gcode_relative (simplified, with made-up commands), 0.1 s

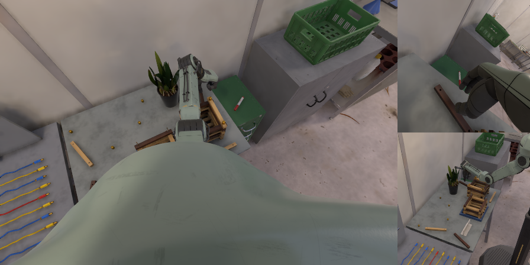R 742 -176 67, -2 7 -100, 33 -94 -7, 36, tips 19 29 149, 31 83 149, 8 84 150, -14 49 80. Base. Camera 91 -12 878, 43 -8 -90, -19 -98 0

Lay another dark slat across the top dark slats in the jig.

G91 G1 X0.0 Y0.1 Z-0.6 A0.0 B0.0 C0.0 S35.4
